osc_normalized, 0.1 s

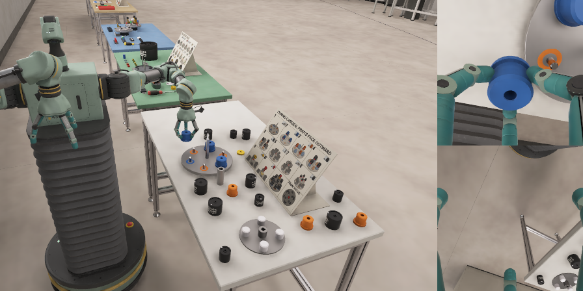R 383 -11 321, 0 0 -100, 0 100 0, 142, tips 0 -82 147, 71 41 147, -71 41 147. L 94 511 88, 0 0 -100, 71 70 0, 42, tips 0 29 146, 25 -14 146, -25 -15 146. Base. Camera 1421 105 866, -78 35 -52, 38 93 5

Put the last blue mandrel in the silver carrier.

[0.000, 0.000, 0.000, 0.000, 0.000, 0.000, -1.00, 0.000, 0.000, 0.000, 0.000, 0.000, 0.000, 0.000, 0.000, 0.000, 0.170, -0.024, 0.013, 0.001, 0.001, 0.081, 0.61, 0.000, 0.000, 0.000, 0.000, 0.000, 0.000, 0.000, 0.000, 0.000, 0.000, 0.000, 0.000]
